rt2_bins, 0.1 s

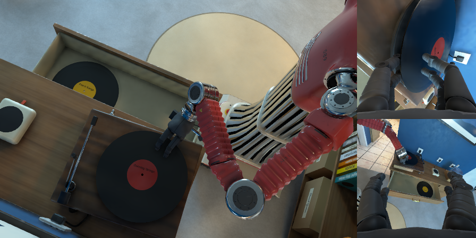R 445 -70 1270, 15 89 -42, 90 5 43, 126, tips 18 -74 147, 18 74 147, -18 74 147, -18 -74 147. L 430 469 900, 20 65 -74, 22 70 68, 23, tips 18 19 147, 18 -19 147, -18 -19 146, -18 19 147. Camera 386 754 1927, 4 -36 -93, -92 -38 11

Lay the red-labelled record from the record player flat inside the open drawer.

0 128 128 128 128 128 128 0 128 128 128 128 128 128 128 128 128 128 128 128 127 128 129 128 128 128 220 128 125 128 128 131 128 128 131 128 128 125 129
